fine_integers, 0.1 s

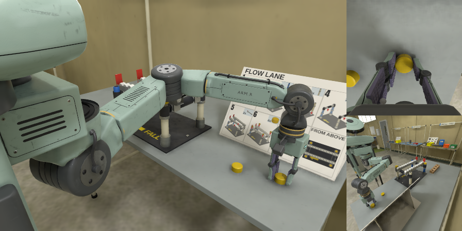R 719 -248 23, 0 0 -100, -3 -100 0, 34. Base. Camera 100 -402 485, 65 64 -42, 69 -72 -2
71939,-24827,2345,31410,-538,-37,3355,0,0,0

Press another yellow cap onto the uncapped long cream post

72202,-23691,5144,31415,-530,-12,57,14,7,0
